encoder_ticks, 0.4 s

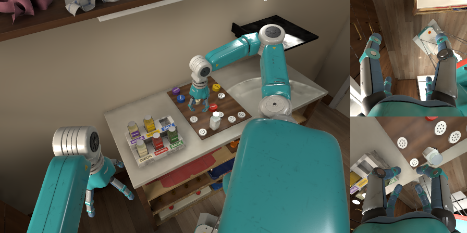R joints 79 101 -74 129 -78 81 77, 340 -390 940, 0 -1 -100, -86 52 -1, 47, tips 0 -30 123, 30 0 123, 0 30 123, -30 0 123. L joints 111 50 -76 92 -65 97 -22, 445 126 1088, 0 0 -100, 0 -100 0, 126, tips 0 73 123, 73 0 123, 0 -73 123, -73 0 123. Torso joints 381. Base. Camera 153 285 1659, 28 -60 -75, -93 -36 -5
2943,3192,1209,3518,1157,2965,2922,47,0,-30,123,30,0,123,0,30,123,-30,0,123,3313,2614,1185,3100,1309,3150,1799,126,0,73,123,73,0,123,0,-73,123,-73,0,123,381,0,0,2048

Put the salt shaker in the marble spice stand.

2859,3355,1171,3621,1127,2862,2694,47,0,-30,123,30,0,123,0,30,123,-30,0,123,3313,2614,1185,3099,1308,3150,1799,126,0,73,123,73,0,123,0,-73,123,-73,0,123,381,0,0,2048
